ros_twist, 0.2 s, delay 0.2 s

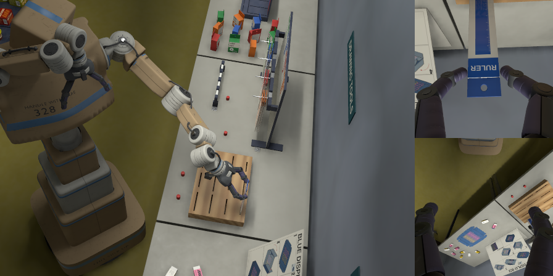R 253 49 537, 9 0 -100, 0 100 0, 126, tips 0 -74 146, 0 74 147. L 661 438 207, 47 53 -71, -74 67 0, 46, tips 0 32 146, 0 -31 147. Base. Camera 1239 -230 1729, -45 36 -82, 54 84 7

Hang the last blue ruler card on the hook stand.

right_twist: {linear: {x: 0.000, y: 0.000, z: 0.000}, angular: {x: 0.00, y: 0.00, z: 0.00}}
right_gripper: {position: 0.126}
right_thumb: {thumb_x: 0.000, thumb_y: 0.000, thumb_z: 0.000}
right_index: {index_x: 0.000, index_y: 0.000, index_z: 0.000}
left_twist: {linear: {x: 0.000, y: 0.000, z: 0.000}, angular: {x: 0.00, y: 0.00, z: 0.00}}
left_gripper: {position: 0.026}
left_thumb: {thumb_x: 0.000, thumb_y: -0.025, thumb_z: -0.008}
left_index: {index_x: 0.000, index_y: 0.039, index_z: -0.015}
cmd_vel: {linear: {x: 0.000, y: 0.000}, angular: {z: 0.00}}
